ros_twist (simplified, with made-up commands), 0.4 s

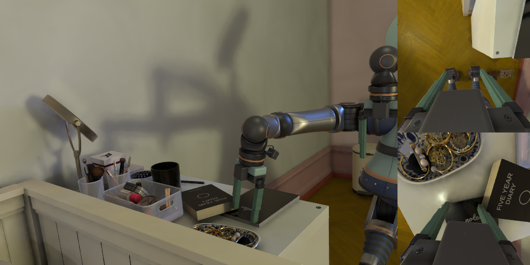R 596 -322 30, 7 -17 -98, -32 -94 14, 69. L 409 -33 168, 0 0 -100, 0 -100 0, 80. Camera 1313 174 440, -73 -65 -21, -65 76 -9

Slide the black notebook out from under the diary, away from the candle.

right_twist: {linear: {x: 0.002, y: 0.005, z: 0.030}, angular: {x: 0.01, y: 0.00, z: -0.01}}
right_gripper: {position: 0.030}
left_twist: {linear: {x: 0.000, y: 0.000, z: 0.000}, angular: {x: 0.00, y: 0.00, z: 0.00}}
left_gripper: {position: 0.080}
